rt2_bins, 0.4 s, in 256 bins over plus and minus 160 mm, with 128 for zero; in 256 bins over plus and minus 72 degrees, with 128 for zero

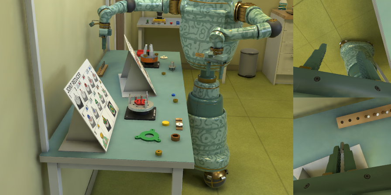R 505 -492 1018, 2 -5 -100, -86 -51 1, 9. L 467 236 965, 0 0 -100, -17 -99 0, 66. Base. Camera 2129 896 1538, -78 -51 -37, -55 83 2

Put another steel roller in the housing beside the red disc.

0 150 161 185 128 128 128 255 128 128 128 128 128 128 103 128 128 128
